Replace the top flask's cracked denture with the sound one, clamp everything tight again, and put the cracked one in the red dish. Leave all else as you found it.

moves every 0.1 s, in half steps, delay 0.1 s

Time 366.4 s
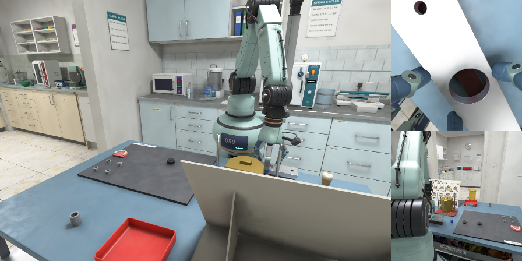C519 R568592418499600498401499490065t500462646i541524647m468515646e564455462

R500528500
R500516502
R500504500
R500502500500498500500t500503499i493495499m504500499
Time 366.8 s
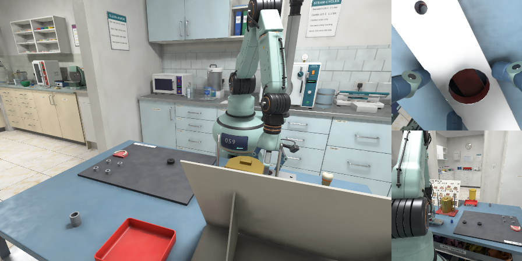C519 R569598418499600497400499491065t500462646i541524647m468515645e564457460

Rt500499500i500500501m500500501
Rt500498500i502501500m498501500
Rt500496500i503502500m496503500
Rt500488500i508504499m489509500
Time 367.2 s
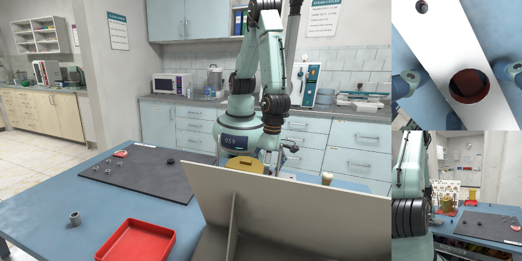C519 R569598418499600497401499490069t500460646i544525647m466516646e564457459

Rt500487501m488510501
Rt500492501i502501500m492507501
R500498500i496498500m497503500
R500478500m500501500
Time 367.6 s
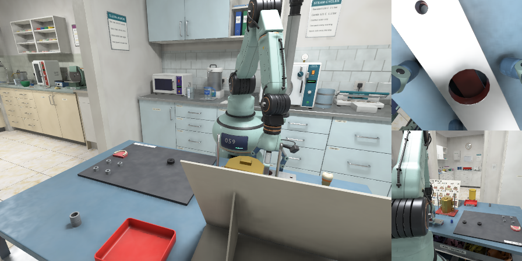C519 R569598418499600497401499490089t500449647i549528647m455525647e564457459

R498450498t500496500i500501500m496503500
R490424490t500491500i506504500m492505500
R479408477502500500500
R470406463
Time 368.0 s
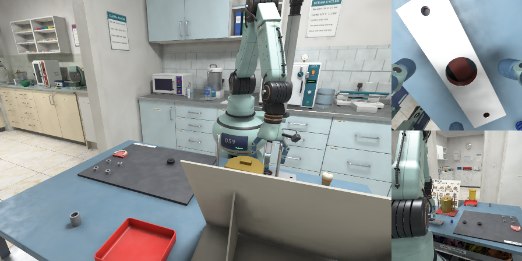C519 R567586416499600497401499490097t500443647i549529647m451528647e563452466

R462410452
R456420446502500500500
R451428438
R445438432502500500500
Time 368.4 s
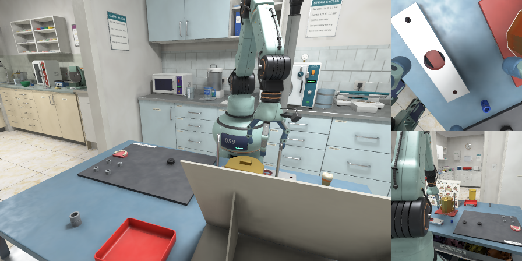C519 R558566406499600498401499490104t500440647i552530647m448530646e559447474

R441446428
R439462423502500502500
R435476419
R441492426502500500500
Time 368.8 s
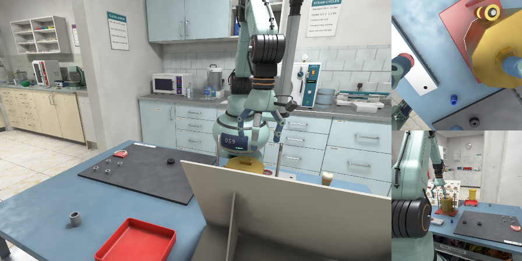C519 R545556389499600500401499490104t500440647i552530647m448530646e555451468

R451502438
R470506463
hold
hold
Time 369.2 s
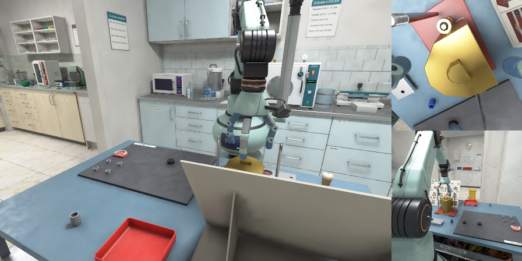C519 R536556378500600501401500490104t500440647i552530647m448530646e550460458

hold
hold
R500526498
R500552500500498500500
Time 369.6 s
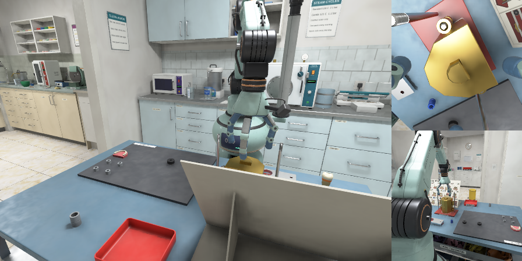C519 R537556378499600500401499490104t500440647i552530647m448530646e551460458

R500560500
R500558500
R500550500
R500540500
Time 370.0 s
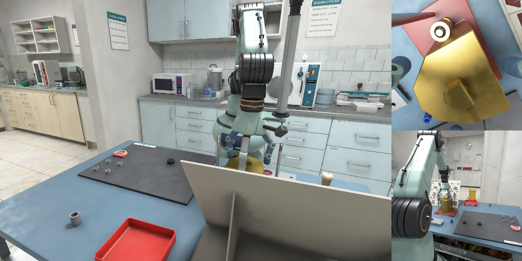C519 R537569378499600500401499489104t500440647i552530647m448530646e550464454

R500522500
hold
hold
Rt500515500i490494500m511494500
hold
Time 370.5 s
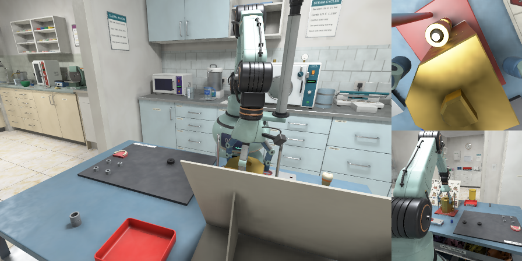C519 R537573378499600500401499489103t500440647i551530647m448529646e550466452

Ri490494500m511494500
Rt500493500i490494500m501500500
Rt500502500i490494499m512493499
Rt500514498i479488495m524486495
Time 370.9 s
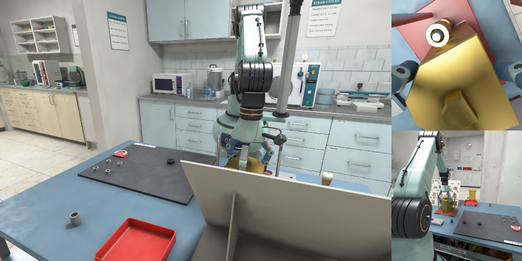C519 R537573378499600500401499489086t500448647i542524647m455525647e550466452

Rt500524495i469483490m534481490
Rt500522496
R502500500
hold
Rm532483490
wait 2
R500486500
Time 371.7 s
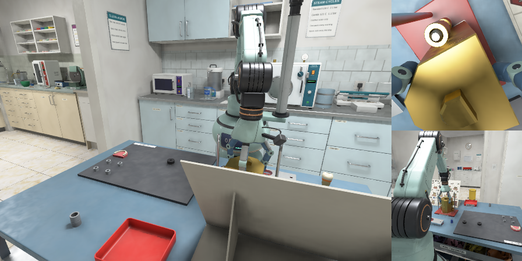C519 R537573378499600500401499489081t500450647i541524646m457524646e550466452

R500472500
R502460502
R504456510
R511464528
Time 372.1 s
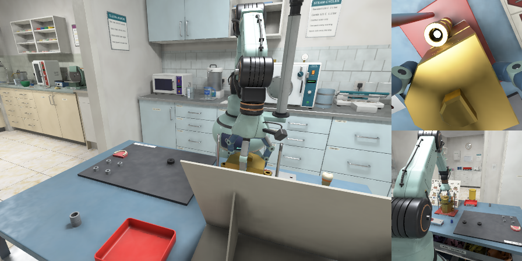C519 R537568379499600500401499489081t500450647i541523647m457524646e550463455

R522476549
R529482563
R529480575
R511480583
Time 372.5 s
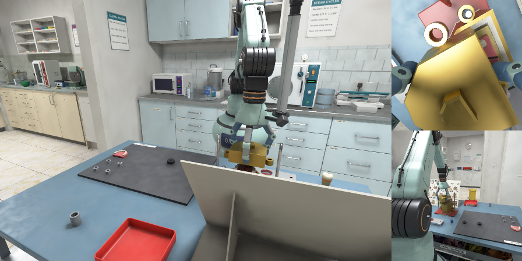C519 R542563390499600500401499489081t500450647i542523647m457524646e553453466

R486484588
R457488582
R431494569i469484490m533484490
R414504553
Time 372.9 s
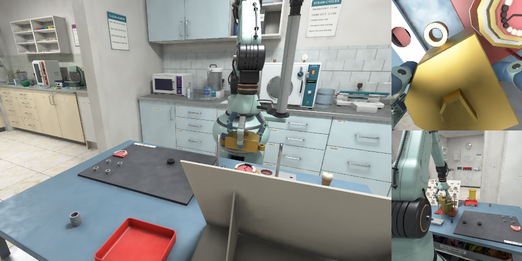C519 R538561406499600500401499489081t500450647i542523647m457524646e552446476

R404512536
R401518518
R400524506
R400530494
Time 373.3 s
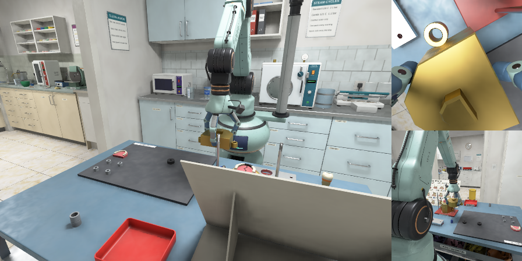C519 R518564414500600500401500489081t500450647i542523647m457524646e544446478

R403534484i468485490
R409540476500500504500
R413546468
R419550463
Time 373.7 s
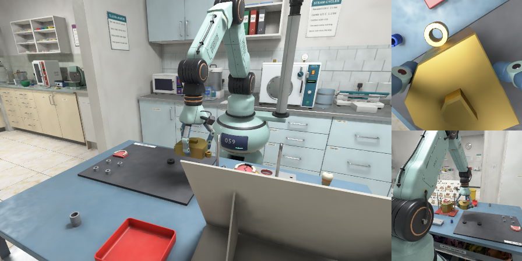C519 R497572412500600501401500489081t500450647i541523647m457524646e533455470

R428556461
R447558468
R469550479
R486528489
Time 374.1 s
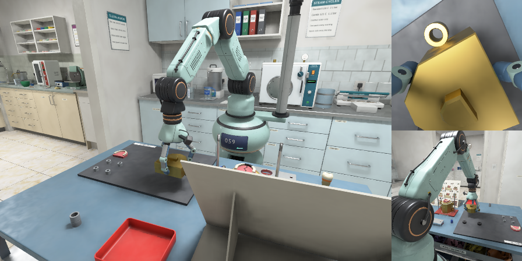C519 R481585404500600501401500489081t500450647i541523647m457524646e522469460

R496506496
hold
hold
hold
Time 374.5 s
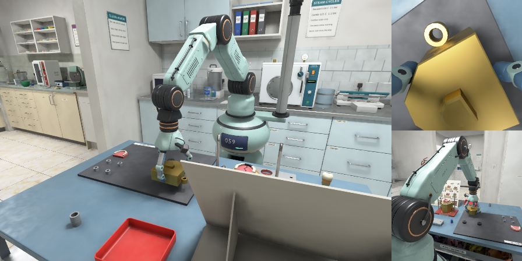C519 R479589402499600500401499489081t500450647i541523647m457524646e520473458

hold
R500516500
R500532500500502498500
R500534500
R498522500i468486490
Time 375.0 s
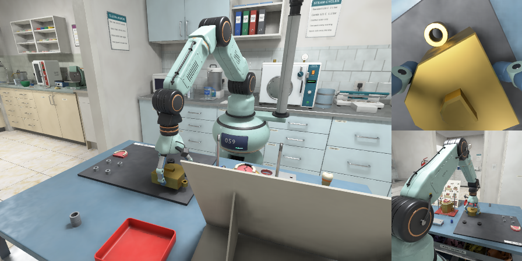C519 R480594402500600501401500489081t500450647i541523647m457524646e519475457

R500508500
R500502500t500515498i475489494m525488494
R500502500500498500500t500505499i491496499m509496499
Rt500499500i501500500m499501500
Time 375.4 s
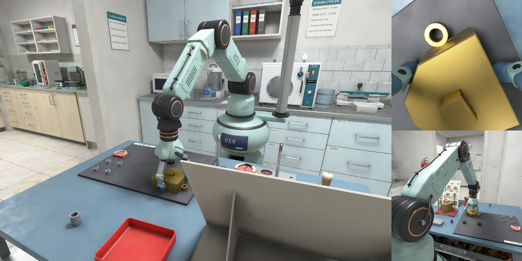C519 R479597402500600500401500490082t500450647i541524646m457524646e519477456

Rt500497500i503501500m498502500
Rt500495500i504502500m497503500
Rt500493500i508504500m495504500
Rt500495500i506504500
